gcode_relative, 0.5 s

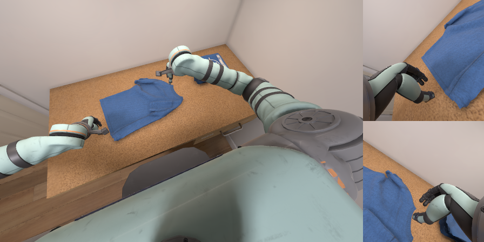R 512 -149 942, 4 15 -99, 98 -21 1, 28, tips 12 19 105, 18 60 105, 3 60 105. L 403 223 881, 1 0 -100, -99 -13 -1, 28, tips 13 -19 105, 18 -59 105, 3 -59 106. Base. Camera 92 -25 1395, 38 -19 -91, -38 -92 3

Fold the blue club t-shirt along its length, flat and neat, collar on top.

T1 G91 G1 X-8.3 Y-5.3 Z-0.8 A-0.6 B0.4 C0.2 S28.2
T2 G91 G1 X-4.9 Y-0.8 Z-0.7 A0.0 B0.0 C0.0 S27.9
